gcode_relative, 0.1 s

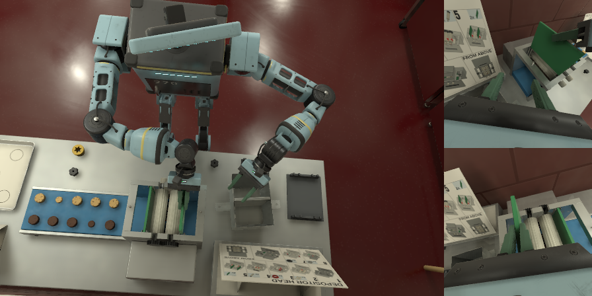R 602 69 339, 73 -1 -68, -1 -100 0, 10. L 537 264 328, 61 -54 -57, -66 -75 0, 58. Base. Camera 887 139 1506, -41 4 -91, -6 100 7

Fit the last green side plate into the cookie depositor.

T1 G91 G1 X2.0 Y-0.1 Z-0.5 A0.0 B0.0 C0.0 S0.0
